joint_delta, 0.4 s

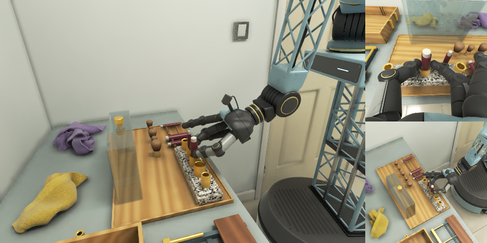R joints -48 54 -12 128 23 -60 102, 669 330 92, 87 19 -45, 21 -98 -1, 18, tips 0 -22 176, 30 111 168, 0 19 178, -30 114 166. Torso joints 573. Base. Camera 697 876 417, 2 -92 -40, -100 -1 -4

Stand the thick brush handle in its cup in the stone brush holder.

R493503492499499502507504t500498500i500500500m500502500r500503499 B500500500
